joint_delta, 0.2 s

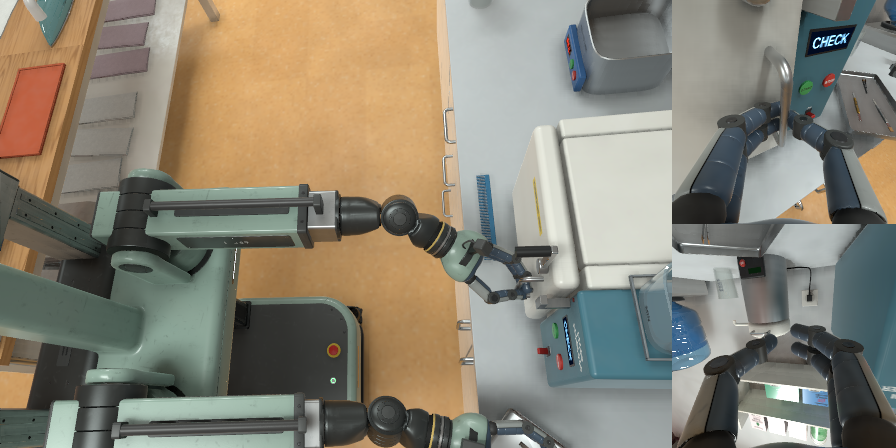R joints -3 76 7 -114 -17 28, 700 -205 164, 97 -22 -12, 23 97 2, 14, tips 0 -16 145, 12 15 146, -12 15 147. L joints 0 84 29 56 -34 26, 693 63 156, 80 -45 -39, -49 -87 0, 0, tips 0 7 145, 12 -3 145, -12 -8 147. Torso joints 688. Camera 544 -130 998, -19 36 -91, 98 2 -20

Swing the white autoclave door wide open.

R500500500501500499501t500500500i500500500m500500501 L536499491560410411500t500473481i500518488m500524485
